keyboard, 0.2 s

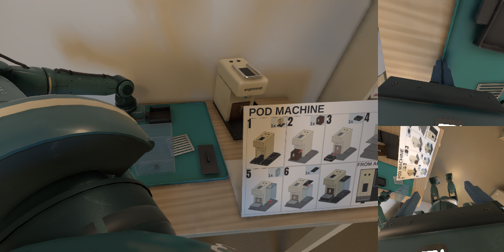R 335 -45 110, 0 100 0, 64 0 -77, 110. L -217 488 513, 0 100 1, 99 0 11, 4. Base. Head 50 41. Camera 506, 0 66 75, 100 0 0

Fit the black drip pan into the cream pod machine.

L> a13 r1 s9 q2 x3
